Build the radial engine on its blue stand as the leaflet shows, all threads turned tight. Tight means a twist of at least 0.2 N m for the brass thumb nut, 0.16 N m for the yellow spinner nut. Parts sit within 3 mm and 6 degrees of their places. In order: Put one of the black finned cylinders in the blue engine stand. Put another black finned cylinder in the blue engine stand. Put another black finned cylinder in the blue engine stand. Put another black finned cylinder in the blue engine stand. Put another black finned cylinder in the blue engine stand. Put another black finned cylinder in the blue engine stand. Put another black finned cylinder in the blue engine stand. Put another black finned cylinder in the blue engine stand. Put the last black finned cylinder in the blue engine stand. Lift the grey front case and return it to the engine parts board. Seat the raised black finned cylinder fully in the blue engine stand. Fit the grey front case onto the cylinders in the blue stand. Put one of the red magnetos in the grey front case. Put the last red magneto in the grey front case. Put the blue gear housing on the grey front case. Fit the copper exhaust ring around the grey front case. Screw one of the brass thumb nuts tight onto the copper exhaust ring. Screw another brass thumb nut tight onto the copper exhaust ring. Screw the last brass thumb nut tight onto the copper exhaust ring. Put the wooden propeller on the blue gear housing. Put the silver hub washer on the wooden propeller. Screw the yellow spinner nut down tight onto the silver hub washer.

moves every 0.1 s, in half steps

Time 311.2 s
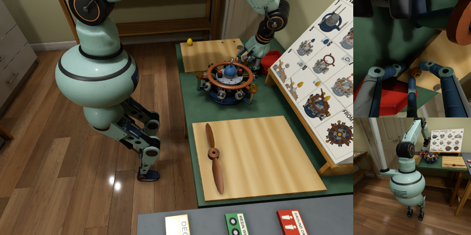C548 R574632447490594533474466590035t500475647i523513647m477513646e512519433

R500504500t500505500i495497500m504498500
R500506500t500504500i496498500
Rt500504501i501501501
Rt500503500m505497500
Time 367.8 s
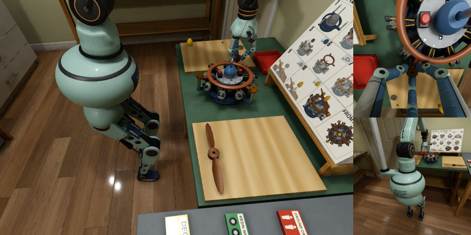C548 R557612431500600500413501550019t500483647i515509646m486509646e492491436

R497498500500606500500
R497500500500616500500t500526485i470483478m530482477
R500500500499616501500t500529482i467482474m533480473
R499498501499616501500t500531480i465480470m535479469
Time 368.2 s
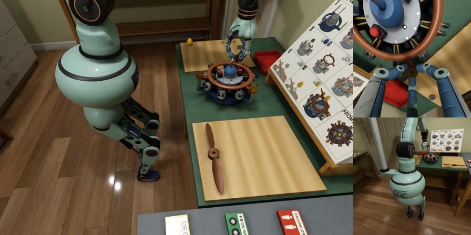C548 R557612431500600499482501598018t500483646i515509646m485509646e492491436

R499498501500618500500t500532479i464479468m537478467
R497500500500618500500
R497498500500618500500t500532478
R499498501500618500500t500532478i464478468m537478466
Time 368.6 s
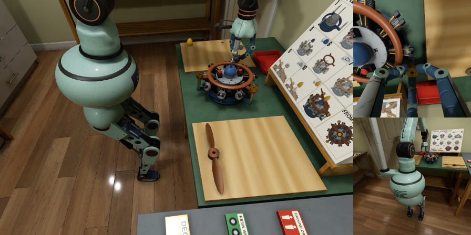C548 R557612431500600500565500576018t500483646i515509646m485509646e492491436

R499498501500618500500i463478467m538477465
R499498501500618500500
R499498501500616500500
R500498500500618500500
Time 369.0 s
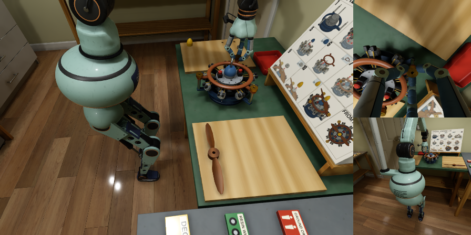C548 R557612431500600500600500509018t500484646i515509646m485509646e492491436

R500498500500618500500
R500498500500618500500
R500498500500618500500
R500498500499616499500
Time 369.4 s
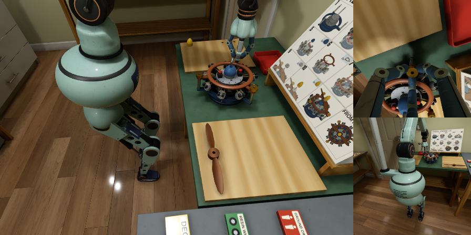C548 R557612431500600500562500422018t500483646i515509646m486509646e492491436

R500498500499616499500
R500498500500620500500
R500500500500618500500
R500500500500618500500
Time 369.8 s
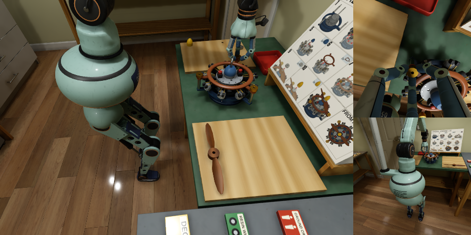C548 R557612431500600500478500402018t500484646i515509646m485509646e492491436

R500498500500618500500
R499498499499616499500
R499500499499616499500
R499500499500618500500
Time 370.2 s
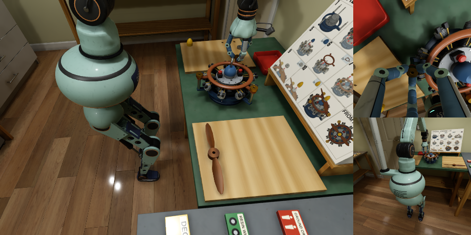C548 R557612431501600499411500455018t500483646i515509646m485509646e492491436

R499498499500592500500t500518491i479487487m522487486
R497496500500544500500t500501500i499500500m501500500
R499494501500486500500t500498500i502501500m498501500
R500494500500428500500t500496500i503502500m497502500
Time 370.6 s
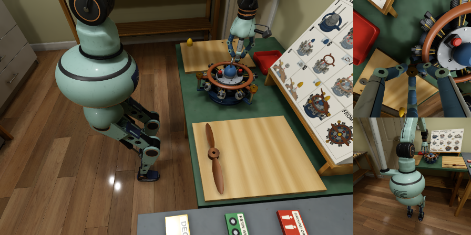C548 R557611431501600500405501470023t500480647i517510647m483509647e492490436

R500494500500394500500t500492499i507504499m492505499
R500498500500382500500t500491499i508504499m491505499
R500500500500382500500t500494500i506503500m494504500
R500500500500382500500t500498500i502501500m498501500
